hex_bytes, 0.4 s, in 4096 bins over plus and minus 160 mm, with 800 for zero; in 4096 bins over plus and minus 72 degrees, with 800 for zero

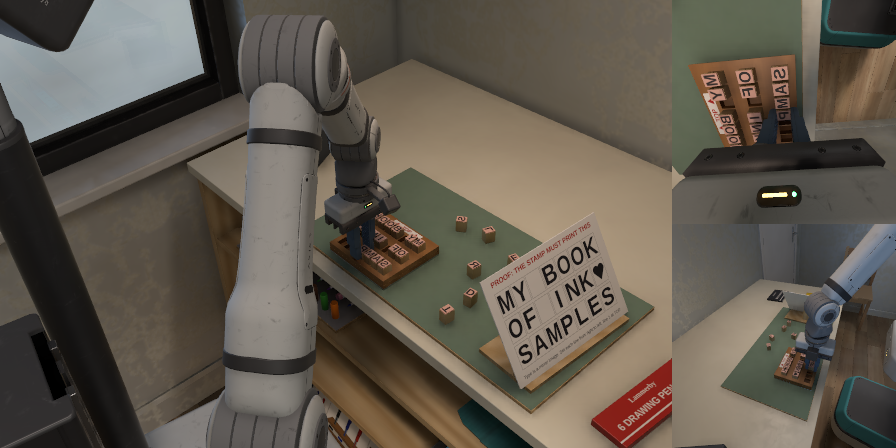R -19 830 978, 0 100 0, -78 0 -63, 18. Camera 876, -5 62 78, 100 8 0

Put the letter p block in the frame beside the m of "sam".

7FE7FE7D6800800800BA8
